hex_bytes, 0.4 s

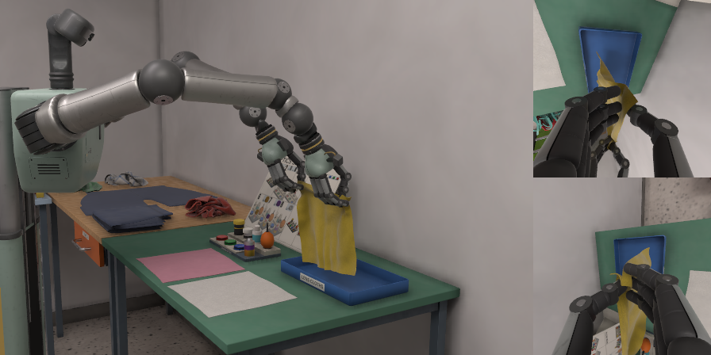R 191 307 1512, 50 86 14, -72 50 -48, 0, tips 0 -2 141, 23 11 147, 0 14 149, -23 12 146. L 90 302 1675, 54 84 -6, 73 -43 53, 0, tips 0 10 145, 23 -11 146, 0 -7 142, -23 -11 146. Base. Camera 566, 0 17 99, 100 0 0

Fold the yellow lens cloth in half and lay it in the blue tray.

7CC894894800800800FFF8008008008008008008008008008008008008097C6808800800800FFF800800800800800800800800800800800800800800800
